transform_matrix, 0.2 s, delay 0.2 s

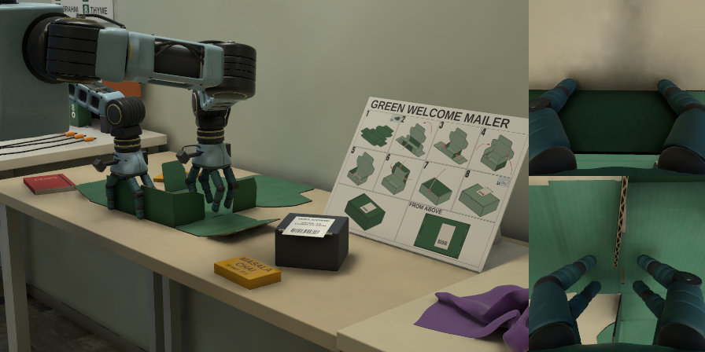R 477 -64 44, 0 0 -100, -4 100 0, 46, tips 19 -31 131, 19 31 131, -19 29 131, -19 -29 131. L 375 104 15, 2 -1 -100, -4 100 -1, 95, tips 19 55 130, 19 -56 131, -19 -55 131, -19 57 131. Base. Camera -624 -1462 524, 65 72 -23, 74 -67 -1
right matrix: -0.999 -0.044 0.002 0.477 -0.044 0.999 0.001 -0.064 -0.002 0.001 -1.000 0.044; gripper: 0.046; thumb: 0.019 -0.031 0.131; index: 0.019 0.031 0.131; middle: -0.019 0.029 0.131; ring: -0.019 -0.029 0.131
left matrix: -0.999 -0.043 0.020 0.375 -0.043 0.999 -0.005 0.104 -0.020 -0.006 -1.000 0.015; gripper: 0.095; thumb: 0.019 0.055 0.130; index: 0.019 -0.056 0.131; middle: -0.019 -0.055 0.131; ring: -0.019 0.057 0.131
base: 0.000 0.000 0.000

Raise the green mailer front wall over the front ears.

right matrix: -0.999 -0.044 0.001 0.535 -0.044 0.999 0.000 -0.065 -0.001 0.000 -1.000 0.061; gripper: 0.047; index: 0.019 0.032 0.131; middle: -0.019 0.028 0.131
left matrix: -0.999 -0.042 0.002 0.377 -0.042 0.999 -0.004 0.103 -0.002 -0.005 -1.000 0.006; gripper: 0.094; thumb: 0.018 0.056 0.131; index: 0.019 -0.055 0.132; middle: -0.019 -0.056 0.132; ring: -0.019 0.048 0.133
